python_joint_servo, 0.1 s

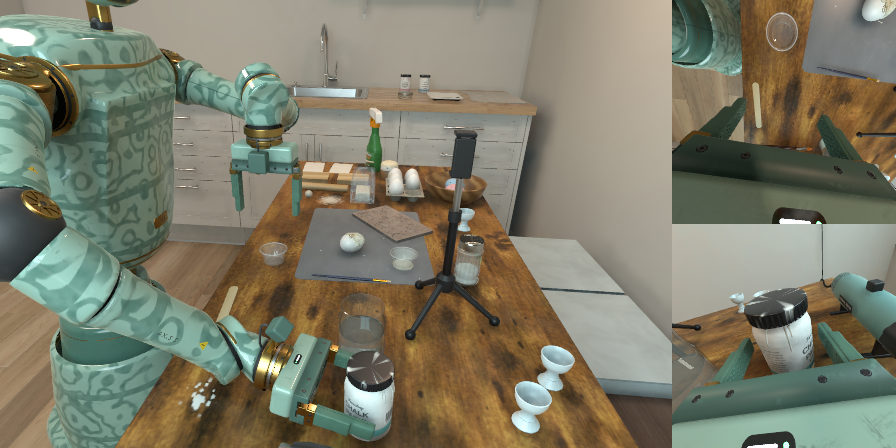R joints 81 55 -120 87 -21 -66 -21, 639 -412 43, 97 -15 -16, -15 -99 0, 90. L joints 85 -7 -71 86 126 -141 -133, 430 -100 178, 0 0 -100, 100 -8 0, 100. Torso joints 250. Camera 625 -832 482, -8 91 -41, 100 10 2
right.servo_j([1.406, 0.966, -2.093, 1.512, -0.373, -1.150, -0.362])
right.gripper.move(0.090)
left.servo_j([1.486, -0.130, -1.234, 1.496, 2.191, -2.453, -2.324])
left.gripper.move(0.100)
torso.move(0.250)

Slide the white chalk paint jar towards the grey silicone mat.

right.servo_j([1.405, 0.934, -2.088, 1.446, -0.388, -1.109, -0.352])
